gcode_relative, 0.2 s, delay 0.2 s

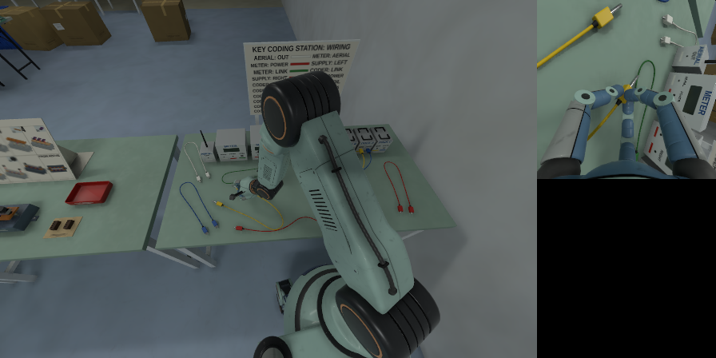R 479 244 57, 50 45 -74, 87 -23 44, 6, tips 0 -13 146, 4 3 141, -12 10 147. Base. Head -11 56. Camera 39 196 767, 54 -11 -83, -19 -98 0

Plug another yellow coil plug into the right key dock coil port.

G91 G1 X4.1 Y-53.5 Z8.4 A-6.4 B0.5 C-5.1 S0.0
M100 (middle) -0.2 -0.3 1.0
